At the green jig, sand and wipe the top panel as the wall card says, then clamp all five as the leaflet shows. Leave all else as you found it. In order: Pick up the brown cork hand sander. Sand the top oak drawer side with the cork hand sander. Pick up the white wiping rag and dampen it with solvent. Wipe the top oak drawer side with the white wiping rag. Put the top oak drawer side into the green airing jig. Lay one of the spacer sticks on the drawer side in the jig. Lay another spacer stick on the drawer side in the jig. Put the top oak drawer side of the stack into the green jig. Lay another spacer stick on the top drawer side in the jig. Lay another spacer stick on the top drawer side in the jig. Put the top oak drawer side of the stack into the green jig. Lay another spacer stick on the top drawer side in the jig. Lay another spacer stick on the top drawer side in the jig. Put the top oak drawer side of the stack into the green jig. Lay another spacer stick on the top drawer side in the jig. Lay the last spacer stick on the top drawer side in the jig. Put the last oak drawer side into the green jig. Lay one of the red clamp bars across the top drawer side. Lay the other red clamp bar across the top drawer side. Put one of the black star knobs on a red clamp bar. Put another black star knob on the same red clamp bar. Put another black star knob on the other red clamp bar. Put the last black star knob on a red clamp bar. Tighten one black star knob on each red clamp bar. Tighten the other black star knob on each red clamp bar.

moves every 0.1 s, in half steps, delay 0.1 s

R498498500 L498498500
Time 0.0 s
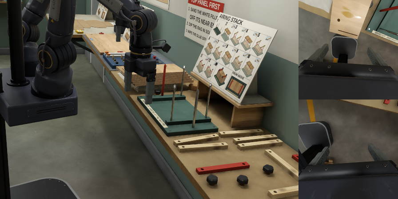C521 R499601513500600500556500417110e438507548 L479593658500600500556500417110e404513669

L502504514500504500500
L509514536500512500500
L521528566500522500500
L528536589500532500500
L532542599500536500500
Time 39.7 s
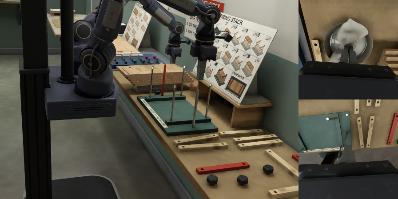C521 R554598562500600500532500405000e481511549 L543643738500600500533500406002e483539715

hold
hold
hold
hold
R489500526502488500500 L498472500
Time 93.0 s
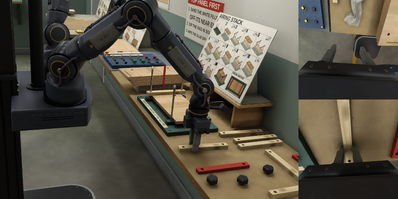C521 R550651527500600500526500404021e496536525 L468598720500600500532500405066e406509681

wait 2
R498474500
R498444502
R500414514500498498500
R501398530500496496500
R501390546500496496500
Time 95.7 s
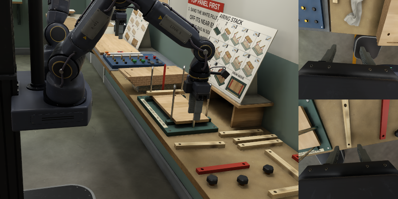C521 R548622531500600500521500402050e481521527 L468598720500600500532500405066e406509682

R498574500
R498586500
R498582500
R498570500
R498552500
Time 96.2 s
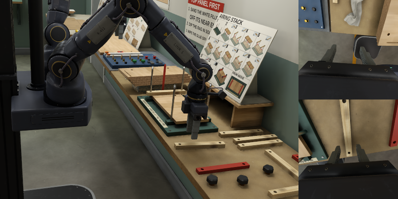C521 R548641531499600500521500402044e490528527 L468598720500600500532500405066e406509682

R498540500
R498530500
R498522500500500498460
R498512500500500500460
R500504498500500500460
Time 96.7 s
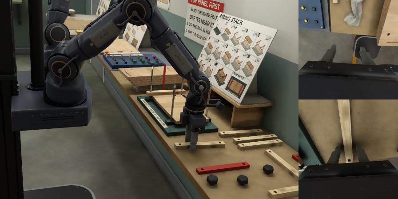C521 R548651531500600500521500402044e495533527 L468598720500600500532500405066e406509681

hold
R498498500
R498498500500500500470
hold
hold
hold
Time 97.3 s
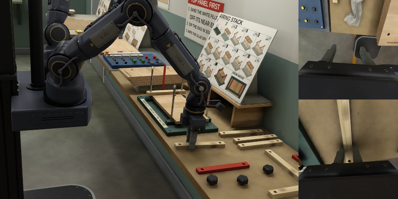C521 R548651531500600500521500402021e496534527 L468598720500600500532500405066e406509681

hold
R498474500
R498446502
R500418512500498498500
R504400524500496496500
R505390538500494496500
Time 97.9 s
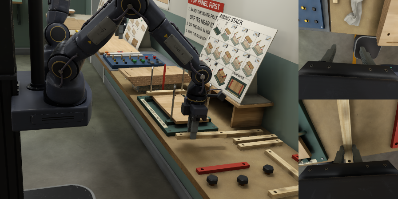C521 R549636533501600500522500402021e488526528 L468598720500600500532500405066e406509681

R507390548502492496500
R509388552502490494500
R507392548502492494500
R509394548502492494500
R507406544502492496500
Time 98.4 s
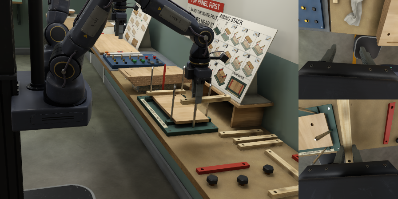C521 R551610544506600502529500404021e479518531 L468598720500600500532500405066e406509682

R505426534502494496500
R504448524502496496500
R502472512500498498500
hold
hold
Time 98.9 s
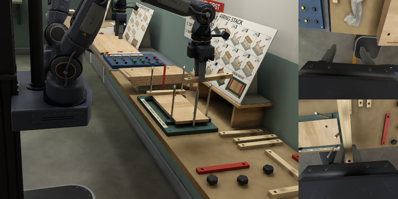C521 R552596551508600503533500405021e474515532 L468598720500600500532500405066e406509682

hold
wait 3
R496498498
hold
R498500498
hold
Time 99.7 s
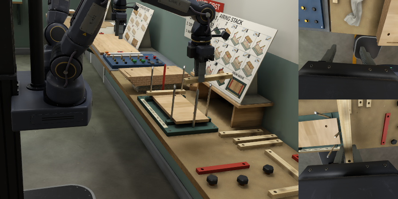C521 R552596551508600503533500405021e474515532 L468598720500600500532500405066e406509682

hold
R488502522500500502500
R473508547498500506500
R461512573498500508500
R456516585498500510500
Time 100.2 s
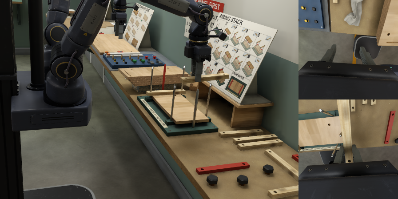C521 R549597557505600502532500405021e474515534 L468598720500600500532500405066e406509682

R463524571498498508500
R475530548498498506500
R488530522
R494526508
R496524500
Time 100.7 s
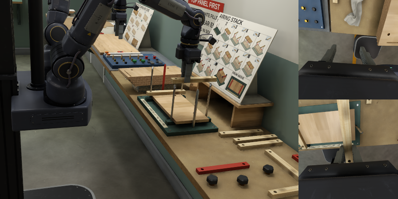C521 R542604571500600500533500406021e477515539 L468598720500600500532500405066e406509682

R498520498
R498512498
hold
hold
hold
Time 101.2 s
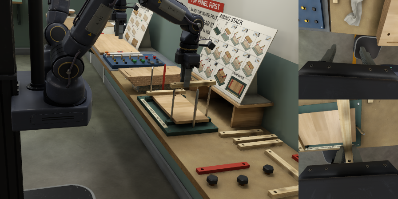C521 R542608571500600500533500406021e478516539 L468598720500600500532500405066e406509682

R498522498
R498548498
R498568498
R498572498
R498576500e538528503
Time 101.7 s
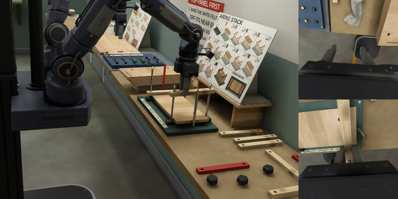C521 R542619571500600500533500406021e482518540 L468598720500600500532500405066e406509682

R498574500e538530505
R500566498
R498558498
R498544498
R498532500500500500515
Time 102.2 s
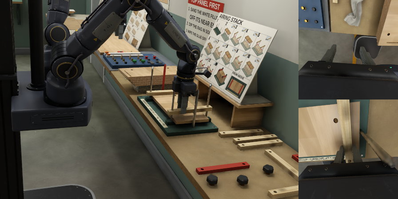C521 R542637571500600500533500406021e492525542 L468598720500600500532500405066e406509681

R498514500
hold
hold
hold
hold
R500474500 L522500486500514498500
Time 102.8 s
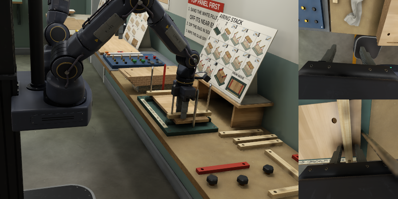C521 R542639571500600500533500406036e493526542 L468598720500600500532500405066e406509681

R500444500 L549502471498532496500
R500412500 L579504454498550494500
R498394498 L593504444496560492500
R498380498 L605504436496568492500
R496386504502500502500 L607504436496570492500
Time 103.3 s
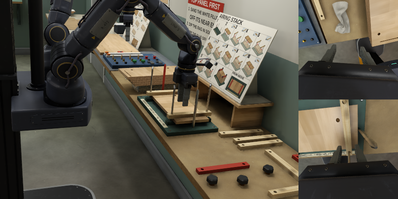C521 R542620571500600500533500406036e482518539 L485599710504600497494497400066e417512684

R487422526512496512500 L611506434496570490500
R479468552526490525500 L609506434496568490500
R469512571537486533500 L609506434496570490500
R460536583543486535528 L611504434496572490500
R454542585549488533500 L605504436496568490500
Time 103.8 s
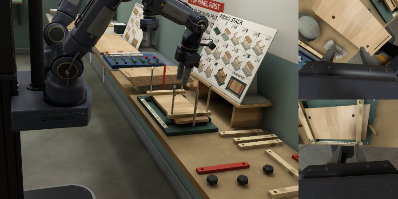C521 R538608580486598515537520409036e483519538 L512601695507599491441497420066e434518686

R454534581551490531500 L595504442496562492500
R452526577555492527500 L575502454498550494500
R455516573558498523500 L553502467498534494500
R455506565558504521500 L524500484498516496500
R457500559558510517500
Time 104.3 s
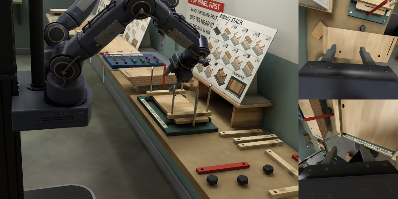C521 R526616603459570558531571437064e496533531 L535602681507598484408500460066e454531685

R461494551556516515500 L498498500500500498500
R465488543554524511500e511554434
R469488531548532509500
R472488519542536509500
R478492510528532507500
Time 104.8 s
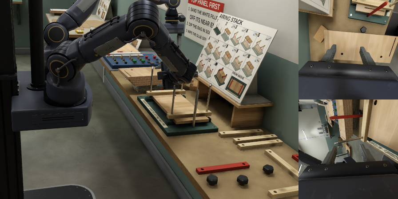C521 R518614614465534588515594470064e498543518 L535602681507598484408500460066e454531685

R500498500500500498500
R500496500502502500500
R500496500
R498498500500500500500
hold
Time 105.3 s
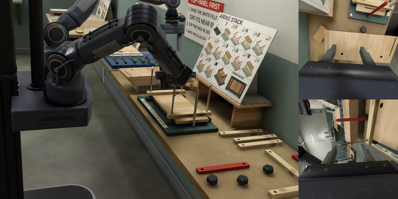C521 R518612615469529591515595474064e498544516 L535602681507598484408500460066e454531685

R498498500
R498480500 L498498500
R496458500
R490444500502502500500
R482444498504506502500
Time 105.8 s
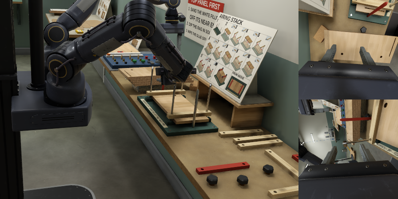C521 R518605615470529591515596474064e494539516 L535602681507598484408500460066e454531685

R466478493508512504500
R452520489512516504500
R452538489514516504500
R462532491512512504500
R478516496506506502500
